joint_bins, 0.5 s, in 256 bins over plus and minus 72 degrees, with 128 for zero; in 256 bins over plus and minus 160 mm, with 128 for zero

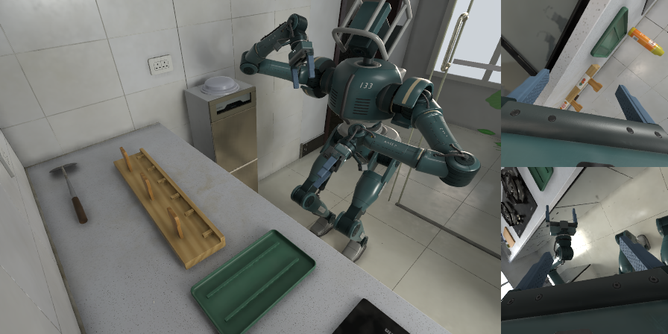R joints 104 44 -46 125 112 -95 113, 312 -87 704, 32 50 -80, -26 -77 -58, 110. L joints 70 51 -81 134 15 -84 14, 495 157 478, 89 -3 -46, 43 36 82, 110. Torso joints 248. Base. Camera 1130 573 1057, -52 -63 -58, -75 66 -3

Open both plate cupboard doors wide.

120 126 127 125 113 132 133 255 128 128 128 128 128 128 128 254 128 128 128 128
